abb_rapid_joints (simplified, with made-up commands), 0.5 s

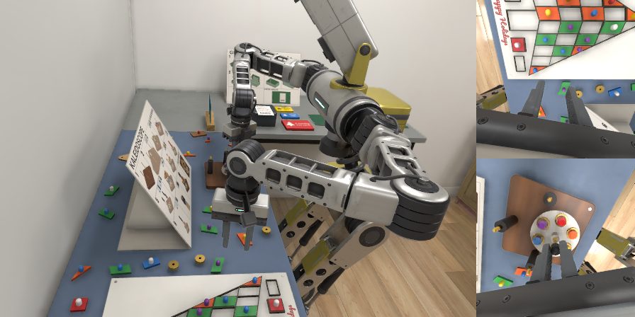R joints 97 45 -109 131 -95 76 -36, 315 -140 92, 0 0 -100, -85 -53 0, 14. L joints 106 77 -106 113 -87 89 -67, 380 354 152, 0 0 -100, 97 -22 0, 35. Torso joints 374. Base. Camera 489 899 675, -15 -86 -49, -99 12 9
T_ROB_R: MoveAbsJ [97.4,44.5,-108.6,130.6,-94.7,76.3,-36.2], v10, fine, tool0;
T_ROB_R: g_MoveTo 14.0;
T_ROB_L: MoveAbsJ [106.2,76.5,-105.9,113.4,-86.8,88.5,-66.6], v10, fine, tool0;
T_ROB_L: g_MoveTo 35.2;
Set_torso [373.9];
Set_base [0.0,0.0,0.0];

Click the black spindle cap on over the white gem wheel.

T_ROB_R: MoveAbsJ [93.9,43.5,-110.6,129.0,-99.2,74.2,-35.8], v50, fine, tool0;
T_ROB_R: g_MoveTo 7.6;
T_ROB_L: MoveAbsJ [106.2,76.4,-105.9,113.3,-86.8,88.5,-66.7], v10, fine, tool0;
